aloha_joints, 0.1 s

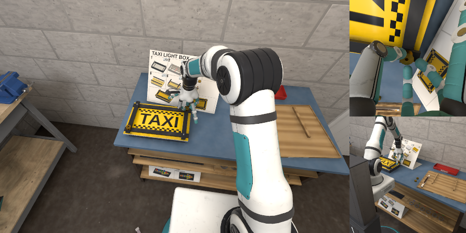R joints -21 39 91 0 49 63, 612 215 91, 1 0 -100, 74 -67 0, 24, tips 0 -17 144, 107 -35 135, 13 17 146, -13 18 146, -108 -35 134. Torso joints 718. Base. Head 8 53. Camera 16 198 796, 59 8 -80, 14 -99 0
[-0.370, 0.685, 1.585, 0.001, 0.861, 1.105, 0.15, 0.000, -0.017, 0.144, 0.107, -0.035, 0.135, 0.013, 0.017, 0.146, -0.013, 0.018, 0.146, -0.108, -0.035, 0.134, 0.718, 0.000, 0.000, 0.000, 0.140, 0.926]

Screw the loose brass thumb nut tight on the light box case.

[-0.371, 0.686, 1.593, -0.003, 0.854, 0.642, 0.22, 0.000, -0.027, 0.147, 0.110, -0.036, 0.132, 0.014, 0.020, 0.147, -0.014, 0.020, 0.147, -0.113, -0.037, 0.129, 0.718, 0.000, 0.000, 0.000, 0.138, 0.926]
